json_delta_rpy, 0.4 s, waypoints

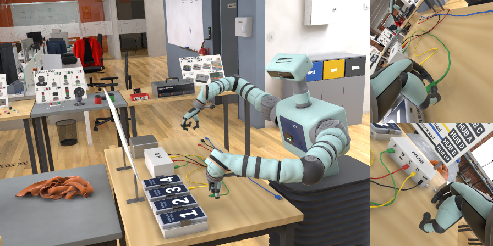R 499 -328 131, 0 0 -100, 100 0 0, 15, tips 14 20 91, 14 59 92, 5 37 62. L 578 206 38, 0 0 -100, 5 100 0, 2, tips 14 -28 90, 15 -48 92, 5 -38 53. Base. Camera 1011 1408 696, -26 -93 -28, -96 28 -5

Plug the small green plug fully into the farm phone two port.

{"right": {"position": {"x": -0.4, "y": 0.0, "z": 0.1}, "thumb": {"thumb_x": -0.4, "thumb_y": 0.4, "thumb_z": 0.4}, "index": {"index_x": -0.2, "index_y": 0.0, "index_z": -0.1}, "middle": {"middle_x": 0.0, "middle_y": 0.0, "middle_z": 0.1}}, "left": {"position": {"x": 10.8, "y": -0.1, "z": -1.5}, "rotation": {"roll": 0.4, "pitch": 0.4, "yaw": 1.3}, "grip": 0.00, "thumb": {"thumb_x": 2.4, "thumb_y": -16.8, "thumb_z": -9.5}, "index": {"index_x": 3.5, "index_y": 15.7, "index_z": -10.5}, "middle": {"middle_x": 0.0, "middle_y": 0.7, "middle_z": 0.5}}}
